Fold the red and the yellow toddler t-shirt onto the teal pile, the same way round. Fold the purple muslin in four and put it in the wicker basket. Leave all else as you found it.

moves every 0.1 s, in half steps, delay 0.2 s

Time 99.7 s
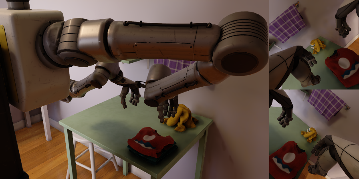C521 R529612459500600501552500585040t514523634i525579635m507579636r489579632e550519367 L493612489500600500426500433039t514477634i525422636m507421636r489421631e411604516

L497490512e517436559
R498494500
L496498496500500500500
L496498498
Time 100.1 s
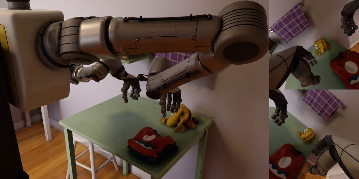C521 R532607462499600500557501582040t514523634i525579635m507579636r489579632e551516370 L494607494500600500430500429039t514477634i525422636m507421636r489421631e416587534

R502498504t500502500i500498500m500497500r500497500 L500500502t500499501i500503500m500503500r500502500
R517498512500498498500t501504500i500496500m500494499r500495500 L509500507500502500500t501497501i500505500m500505500r500505500e505486511
R534494520500496498500t501504500i500496500r500495500 L519498510500506500500t501496500e512470521
R556492530500494500500t501504500i500496500m500496500r500496500 L530498515500508500500t500495499i500503499m500502499e515460527
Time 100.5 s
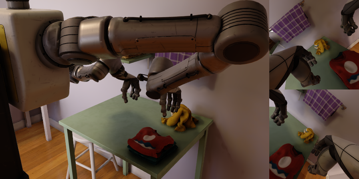C521 R532607462500600500557500582039t514523634i525578635m507578636r489579632e551515370 L494607494500600500430500429039t514477634i525422636m507422636r489421631e417587534

R570488537500492500500t501504500i500496500 L538498516500510500500t500498500i501500500e514464521
R577488540502492500500t500505499i500498500m500499500 L544498517500512498500i500499500e513472513
R575486542502492500500t500499500i500501500r500499500 L546496519500512498500i500499500
R573486544500492498500t500499500i500501500 L544498519500512498500m500500501
